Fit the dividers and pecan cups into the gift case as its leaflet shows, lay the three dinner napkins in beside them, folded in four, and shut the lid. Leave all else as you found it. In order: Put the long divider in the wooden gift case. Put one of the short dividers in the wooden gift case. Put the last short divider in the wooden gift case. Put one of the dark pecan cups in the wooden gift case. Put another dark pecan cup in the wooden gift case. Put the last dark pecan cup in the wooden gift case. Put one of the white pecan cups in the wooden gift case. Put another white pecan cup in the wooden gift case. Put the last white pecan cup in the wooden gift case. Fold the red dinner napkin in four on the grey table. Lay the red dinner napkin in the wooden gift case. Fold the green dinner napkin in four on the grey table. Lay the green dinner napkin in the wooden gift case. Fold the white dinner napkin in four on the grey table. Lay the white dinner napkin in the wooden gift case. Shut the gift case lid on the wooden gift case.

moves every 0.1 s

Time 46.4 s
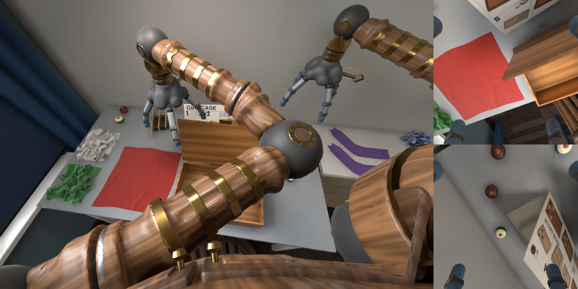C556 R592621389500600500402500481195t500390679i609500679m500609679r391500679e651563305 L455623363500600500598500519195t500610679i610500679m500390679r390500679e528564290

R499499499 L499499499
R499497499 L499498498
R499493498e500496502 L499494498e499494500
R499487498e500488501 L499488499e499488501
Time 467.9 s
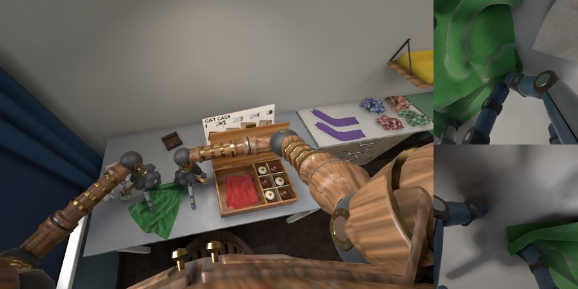C556 R460726340500600500402500482070t500456679i646500657m500545679r354500657e562631341 L410719332500600500402500482000t500512679i615500677m500493679r385500677e357641243

R499496499499500502500t500513500m500488500
R498494498499500503500t500512500m500488500
R497493498499500504500t500506500m500493500
R496494498499500505500t500503500m500494500
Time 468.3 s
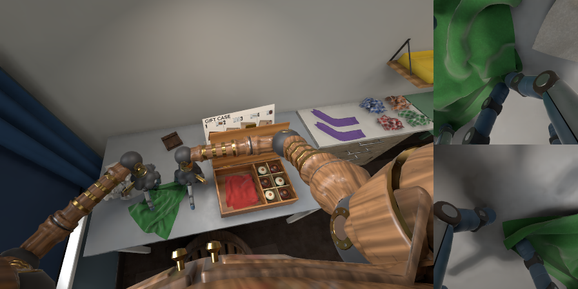C556 R459724340496600499402495482045t500469679i646500657m500533679r354500657e564632340 L410719332500600500402500482000t500512679i615500677m500493679r385500677e357641243

R495495498499500505500t500503499m500497499r500500501
R494497497500500505500t500508497i495500504m500491496r504500504
R493498497500500504500t500499500i500501500m500499500r501500500
R493499497499500504500t500497501i501500499
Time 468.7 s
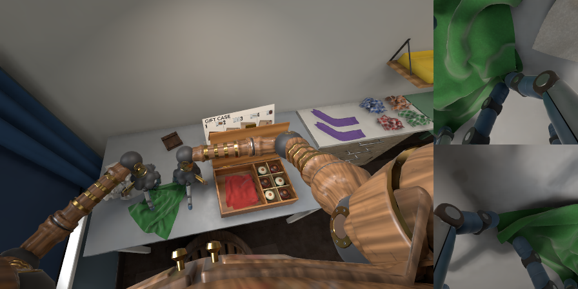C556 R455723339489599498402489482033t500474678i644500659m500527677r357500660e566633339 L410719332500600500402500482000t500512679i615500677m500493679r385500677e356641243

R492499498499500505500r496500496
R493500498499500504500r495500496
R494502498500500503500
R495504498
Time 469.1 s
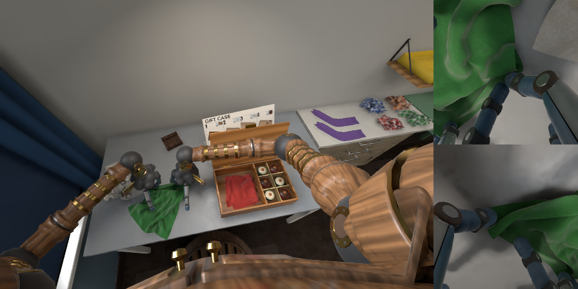C556 R452723339483599497403483482040t500470679i646500658m500530679r355500659e566635337 L410719332500600500402500482000t500512679i615500677m500493679r385500677e356641243

R496505498
R497504498
R498503498
R499502499
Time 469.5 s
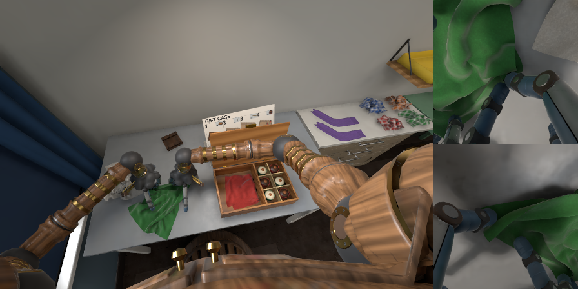C556 R450725338483599497403483482040t500471679i646500658m500530679r354500657e564636337 L410719332500600500402500482000t500512679i615500677m500493679r385500677e357641243

hold
hold
hold
hold
hold
hold
Rt500498501
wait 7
Rt500497501
L500499499
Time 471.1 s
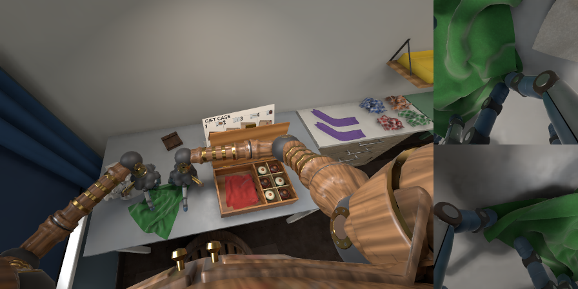C556 R449725338483599497403483482039t500471679i646500658m500530679r354500657e564636337 L410719332500600500402500482000t500512679i615500677m500493679r385500677e357641243

L498499499
L496499499
L494499498
L493499497
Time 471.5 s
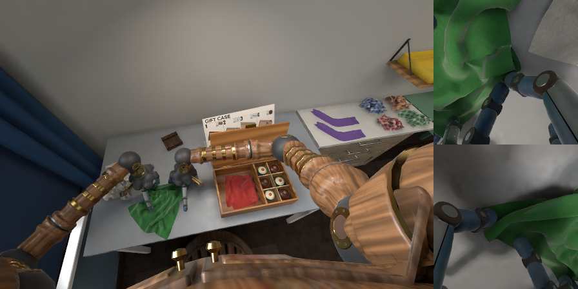C556 R449725338483599497403483482040t500470678i646500658m500530679r354500657e564636337 L409719332500600500402500482000t500512679i615500677m500493679r385500677e356640242

Rt500497502 L492499497
L491499498
L490499498e499500495
L490499497e499500495
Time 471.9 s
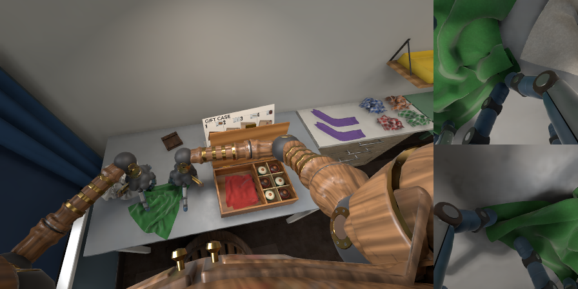C556 R449725338483599497403483482040t500470679i646500658m500530679r354500657e564636337 L404719331500600500402500482000t500512679i615500677m500493679r385500677e354639239

L491499497
L491499497
L491499498
Rt500497501 L492499498
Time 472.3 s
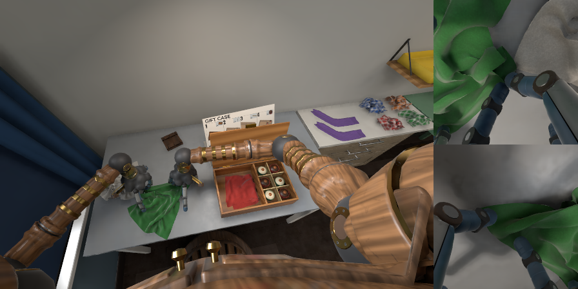C556 R449725338483599497403483482040t500470679i646500658m500530679r354500657e564635337 L399719330500600500402500482000t500512679i615500677m500493679r385500677e353638237

L494499498
L496499498
L498499499
R502501499 L499499499
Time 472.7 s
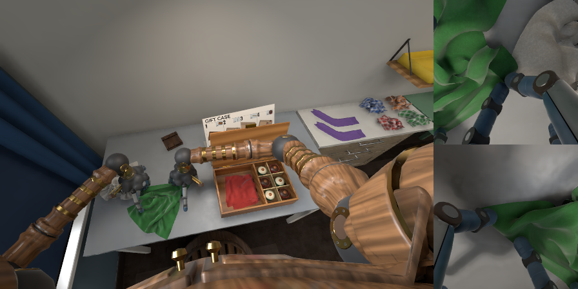C556 R450725338483599497403483482040t500470679i646500658m500530679r354500657e564635337 L397719329500600500402500482000t500512679i615500677m500493679r385500677e352637236

hold
hold
hold
hold
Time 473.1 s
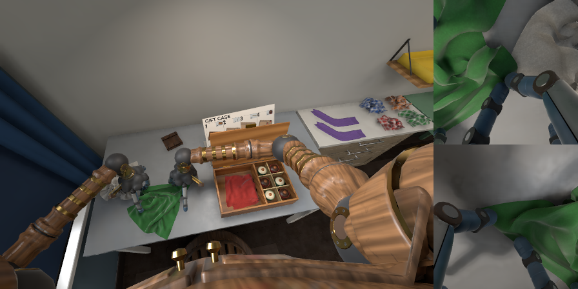C556 R450725338483599497403483482040t500471679i646500658m500530679r354500657e564636337 L397719329500600500402500482000t500512679i615500677m500493679r385500677e352637236

hold
hold
hold
hold
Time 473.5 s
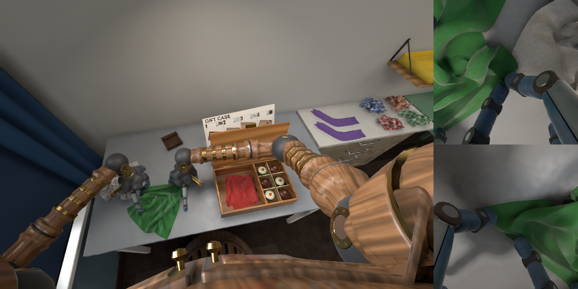C556 R450725338483599497403483482040t500471679i646500658m500530679r354500657e564636337 L397719329500600500402500482000t500512679i615500677m500493679r385500677e352637236

hold
hold
hold
hold
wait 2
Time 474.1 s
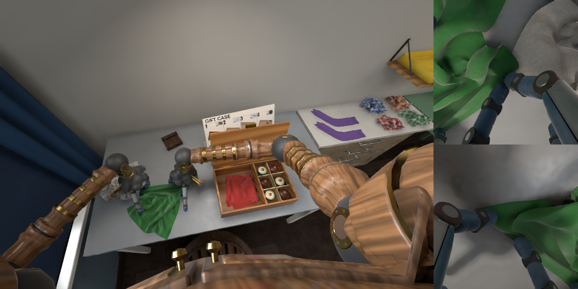C556 R450725338483599497403483482040t500471679i646500658m500530679r354500657e564636337 L397719329500600500402500482000t500512679i615500677m500493679r385500677e352637236

Rt500496501
Rt500496502
hold
hold
